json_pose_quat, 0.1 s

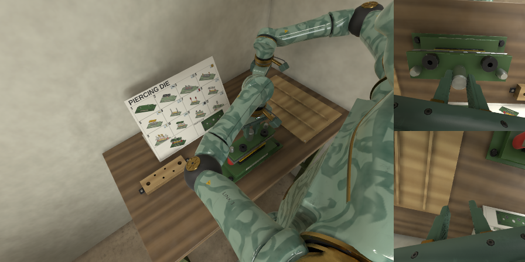R 445 -367 155, 0 0 -100, -19 98 0, 35. L 350 -132 155, 0 1 -100, 45 89 1, 26. Base. Camera 156 298 779, 46 -41 -79, -77 -63 -12
{"right": {"position": [0.445, -0.367, 0.155], "rotation": [0.001, 0.094, -0.996, 0.001], "gripper": 0.035}, "left": {"position": [0.350, -0.132, 0.155], "rotation": [0.001, 0.231, 0.973, 0.003], "gripper": 0.026}, "base": [0.000, 0.000, 0.000]}

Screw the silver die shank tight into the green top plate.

{"left": {"position": [0.351, -0.133, 0.155], "rotation": [-0.002, 0.448, 0.894, 0.000], "gripper": 0.000}}
